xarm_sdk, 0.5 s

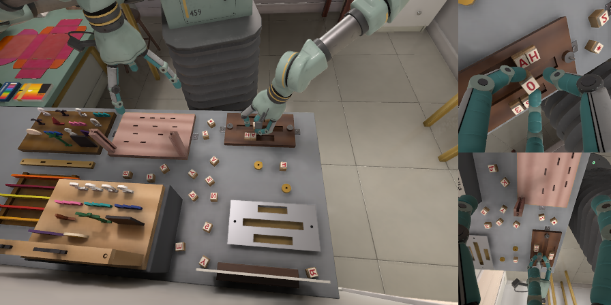R 380 -200 280, 0 0 -100, -77 64 0, 142, tips 0 -82 147, 71 41 147, -71 41 147. L 406 76 73, -15 -33 -93, -11 -93 35, 26, tips 0 21 147, 18 -11 147, -19 -10 147. Base. Camera 812 -42 640, -49 3 -87, 18 98 -7
right.set_servo_cartesian([380.1, -200.4, 279.8, 179.8, 0.2, -130.1])
right.set_gripper_position(850)
right.move_thumb(0.0, -81.8, 146.7)
right.move_index(70.7, 40.8, 146.7)
right.move_middle(-70.7, 40.8, 146.7)
left.set_servo_cartesian([405.6, 75.6, 73.1, 159.5, 6.1, -8.8])
left.set_gripper_position(157)
left.move_thumb(0.0, 20.8, 146.8)
left.move_index(18.2, -10.6, 146.8)
left.move_middle(-18.7, -10.4, 146.8)
base.move(0.0, 0.0, 0.0)

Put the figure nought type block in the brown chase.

right.set_servo_cartesian([380.0, -200.2, 279.9, 179.8, 0.1, -130.1])
left.set_servo_cartesian([343.0, 86.1, 67.9, 157.5, 8.9, -16.2])
left.set_gripper_position(65)
left.move_thumb(0.0, 20.6, 146.1)
left.move_index(14.6, -8.9, 145.8)
left.move_middle(-14.6, -9.6, 145.8)
base.move(0.1, 0.1, 0.0)
